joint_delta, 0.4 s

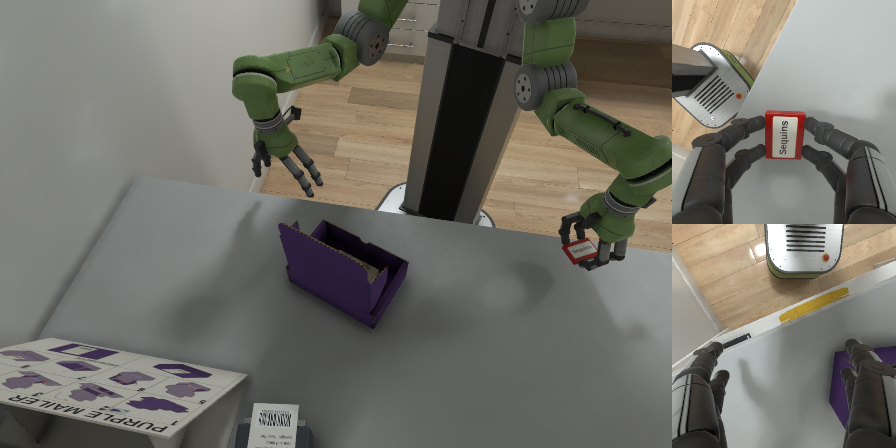R joints 10 -24 66 66 133 142 28, 448 -229 895, 0 14 -99, 0 99 14, 126, tips 19 -75 146, 18 76 146, -18 76 146, -18 -75 146. L joints 45 -37 51 96 55 -142 -118, 277 392 865, 0 0 -100, 63 78 0, 40, tips 18 29 146, 18 -27 146, -18 -28 146, -18 28 146. Torso joints 749. Base. Camera 929 237 1643, -47 -33 -82, -53 84 -3

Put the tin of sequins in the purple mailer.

Rt500500500i500500500m500500500 L370453654423543444757485t500488497i500517495m500517495r500483495 B500500500
